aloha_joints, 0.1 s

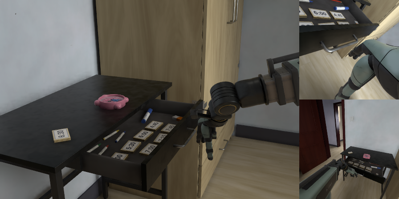R joints -62 74 18 7 -39 -69 90, 354 349 36, 0 1 -100, 96 -26 0, 96, tips 15 -12 123, 24 104 125, 6 106 126, -10 40 66. Torso joints 496. Camera -449 830 521, 89 -33 -33, -35 -94 -2
[-1.078, 1.297, 0.018, 0.007, -0.674, -1.211, 1.565, 1.00, 0.015, -0.012, 0.123, 0.024, 0.104, 0.125, 0.006, 0.106, 0.126, -0.010, 0.040, 0.066, 0.496]

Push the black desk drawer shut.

[-1.068, 1.260, 0.028, 0.017, -0.682, -1.177, 1.581, 1.00, 0.015, -0.013, 0.123, 0.024, 0.105, 0.125, 0.006, 0.105, 0.126, -0.010, 0.040, 0.066, 0.496]
